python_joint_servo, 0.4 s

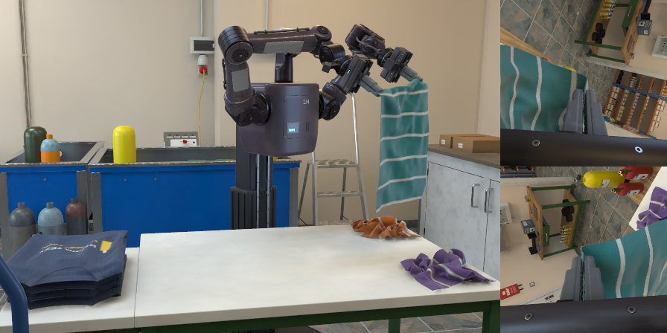R joints 145 36 -105 113 -76 -9 76, 558 -119 1324, 85 0 -53, -53 0 -85, 3. L joints 157 30 -115 110 -68 0 78, 558 102 1356, 85 0 -53, 53 0 85, 2. Torso joints 757. Base. Camera 1480 -1461 1349, -73 66 -16, 67 74 0
right.servo_j([2.527, 0.631, -1.824, 1.981, -1.328, -0.157, 1.335])
right.gripper.move(0.003)
left.servo_j([2.733, 0.519, -2.000, 1.915, -1.193, 0.003, 1.369])
left.gripper.move(0.002)
torso.move(0.757)
base.move(0.000, 0.000, 0.000)

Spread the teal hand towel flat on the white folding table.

right.servo_j([2.527, 0.629, -1.823, 1.981, -1.329, -0.158, 1.338])
right.gripper.move(0.000)
left.servo_j([2.734, 0.519, -2.000, 1.916, -1.193, 0.002, 1.371])
left.gripper.move(0.001)
